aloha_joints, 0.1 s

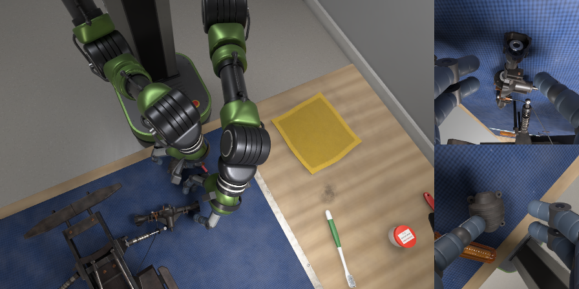R joints -11 36 88 10 -108 143, 627 -138 64, -20 -33 -92, -58 -72 38, 40, tips 0 -29 145, 12 28 147, -12 28 147. L joints -20 56 42 19 -59 -161, 747 -130 54, -19 -47 -86, 98 -17 -12, 51, tips 0 35 145, 12 -33 147, -12 -33 147. Torso joints 546. Camera 847 -165 722, -30 21 -93, 44 90 6
[-0.351, 0.978, 0.735, 0.328, -1.032, -2.813, 0.41, 0.000, 0.035, 0.145, 0.012, -0.033, 0.147, -0.012, -0.033, 0.147, -0.193, 0.622, 1.533, 0.167, -1.880, 2.488, 0.32, 0.000, -0.029, 0.145, 0.012, 0.028, 0.147, -0.012, 0.028, 0.147, 0.546]

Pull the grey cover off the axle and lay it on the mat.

[-0.322, 1.003, 0.767, 0.358, -1.125, -2.786, 0.41, 0.000, 0.036, 0.145, 0.012, -0.034, 0.147, -0.012, -0.034, 0.147, -0.184, 0.620, 1.594, 0.235, -1.901, 2.449, 0.31, 0.000, -0.029, 0.145, 0.012, 0.028, 0.147, -0.012, 0.028, 0.147, 0.546]
